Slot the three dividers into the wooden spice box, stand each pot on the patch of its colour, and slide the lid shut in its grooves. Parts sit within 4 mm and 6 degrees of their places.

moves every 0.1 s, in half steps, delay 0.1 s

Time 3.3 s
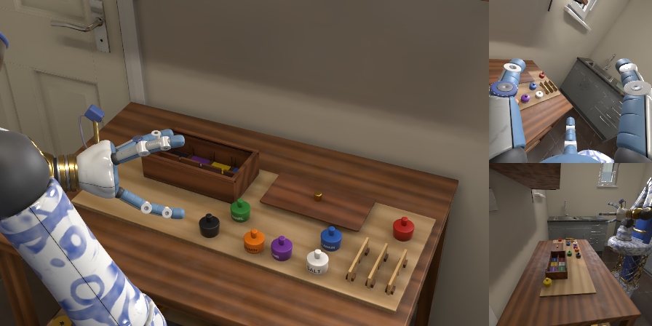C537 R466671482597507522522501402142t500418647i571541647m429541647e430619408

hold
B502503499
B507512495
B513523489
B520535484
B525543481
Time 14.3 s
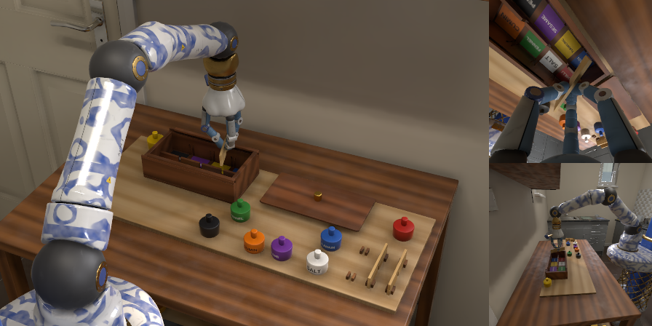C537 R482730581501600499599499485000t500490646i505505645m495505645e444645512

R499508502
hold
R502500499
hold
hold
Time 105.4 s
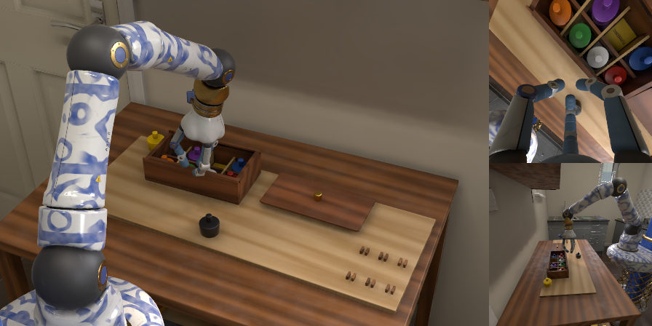C537 R467732561476597508595525482022t500481646i516509646m484509646e439632501

R529512404509530505500
R529520411507528504500
R523530432504516501500
R515538457500506500500
R506534481
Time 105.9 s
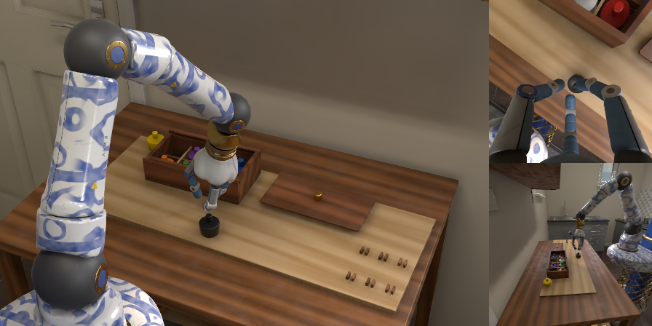C537 R474737539477595521588529463022t500481646i516509646m484509646e442623487

R502522494
R500510500
hold
hold
hold
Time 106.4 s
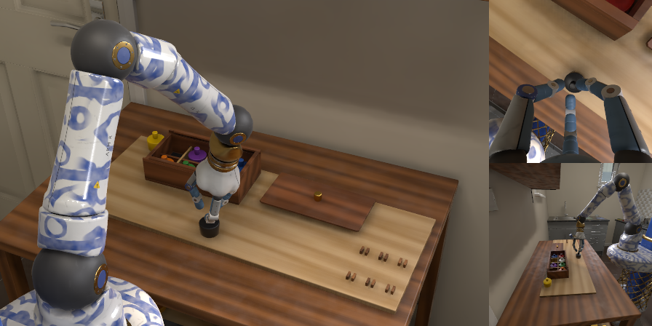C537 R475742538477595520588529462022t500481646i516509646m484509646e444624489

R500512500
R501522502498500499500t500502500i498499500m502499500
R501524502t500505500i496498500m504498500
R500518500
R501510498t500505500i496498500m504498500
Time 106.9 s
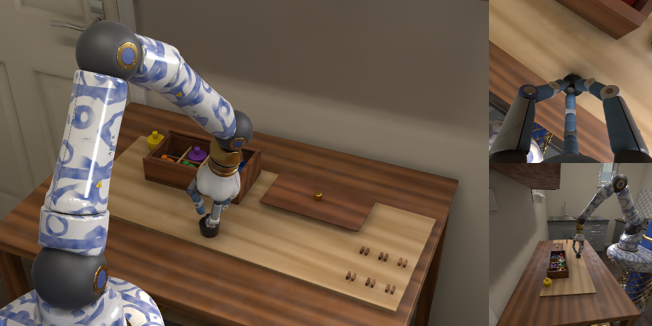C537 R475746538477595519588529462016t500484646i514508647m486508647e445626491

R500504500t500505500i496497500m504497500
Rt500503500i496497500m504497500
Rt500502498i497498498m503498498
Rt500507496i491495494m509495494
Rt500512493i485492490m515492490
R500496500t500513493i484491490m516491490
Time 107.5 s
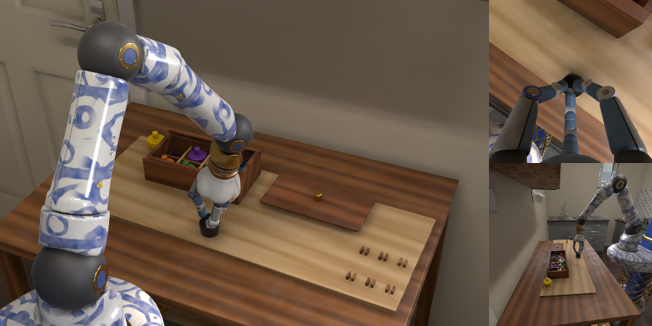C537 R475747538477595519588528462010t500487646i511506646m488506646e446627492

R500482500
R499466504500502500500t500510496i487493493m513493493
R492442519500512500500t500508496i490494494m510494494
R485424537498524499500
R475430561498532499500t500508496i489494494
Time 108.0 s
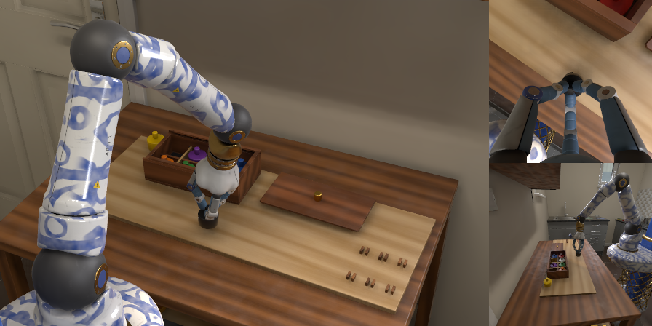C537 R475740540478595520587528459009t500488646i511506646m489506646e443624488

R469448583498536499500m511494494e457500510
R465468594498536499500t500510495i487493492m513493492
R462480599499538498500t500511494i485492491m515492491
R464486600499538498500i485491490
R463490602498538499500
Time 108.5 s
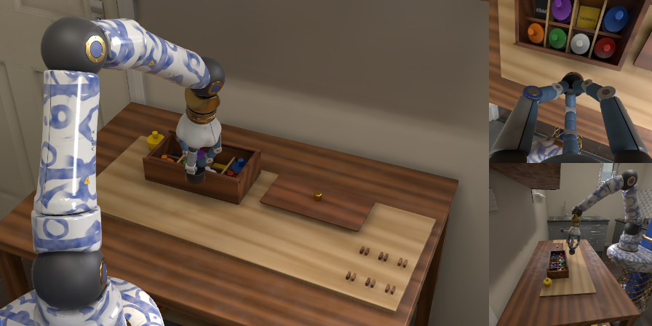C537 R467727561486596524569526433008t500488646i511506646m489506646e432624492

R463492602498538499500m515491491
R461492601499538498500
R461492601501534498500
R464494598501530498500
R472504579501518498500
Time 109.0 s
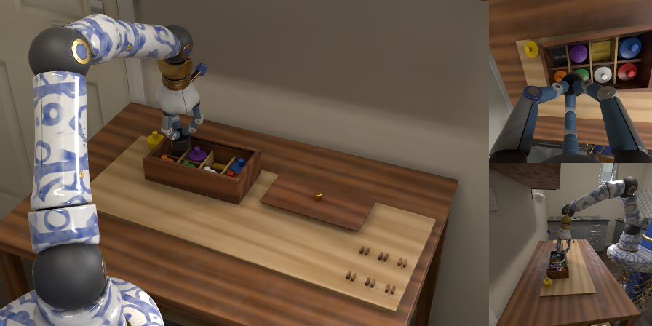C537 R456724589496597524543524413008t500488646i511506646m489506646e422636506

R480512559502508499500
R491516531
R498516512t500510495i486493492m514493492
Rt500509496i488494493m512494493
Rt500507496i490494494m511494494
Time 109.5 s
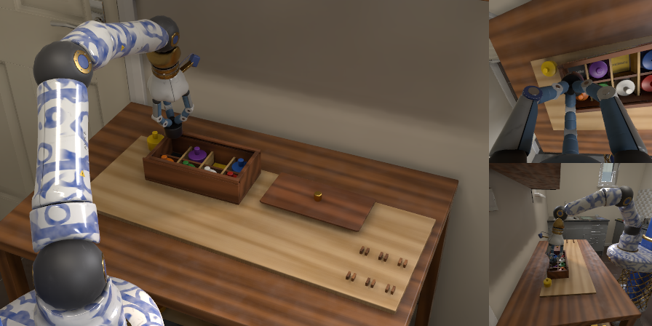C537 R452727602499597525536523410008t500488646i511506646m489506646e420646514

R501500498
hold
R500500500500498500500
R502502501501492498500
R502508501501484496500
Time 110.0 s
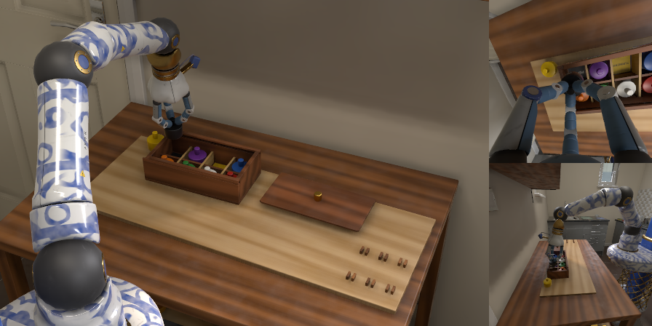C537 R452728602499597525536524410009t500488646i511506646m489506646e421646514

R502526501
R500544500501494498500
R500554500
R501554498
R501546498
